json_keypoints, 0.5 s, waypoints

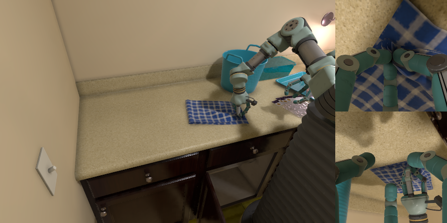R 351 7 151, 27 32 -91, -37 90 21, 47, tips 0 -31 147, 27 16 147, -27 16 147. L 439 219 23, -6 -26 -96, -72 68 -13, 3, tips 0 11 145, 8 -4 144, -7 -5 144. Camera -286 857 674, 77 -23 -59, -28 -96 1
{"right": {"points": [318.7, -31.7, 260.2, 363.9, -23.1, 144.4, 339.0, 37.4, 158.5], "thumb": [0.0, -31.3, 146.8], "index": [27.5, 15.5, 146.6], "middle": [-27.5, 15.5, 146.6]}, "left": {"points": [446.7, 249.4, 138.9, 430.8, 226.5, 21.6, 447.6, 210.7, 24.7], "thumb": [0.0, 11.3, 145.1], "index": [7.9, -3.7, 144.1], "middle": [-7.0, -5.4, 144.1]}}

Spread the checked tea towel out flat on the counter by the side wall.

{"right": {"points": [319.0, -32.0, 260.3, 363.8, -23.5, 144.4, 339.0, 36.7, 158.4], "thumb": [0.0, -31.6, 145.7], "index": [27.7, 15.5, 147.1], "middle": [-27.7, 15.5, 147.0]}, "left": {"points": [445.0, 245.4, 132.5, 422.1, 229.1, 13.9, 452.9, 200.2, 19.6], "thumb": [0.0, 19.3, 146.8], "index": [17.0, -9.7, 147.1], "middle": [-17.0, -9.7, 146.8]}}
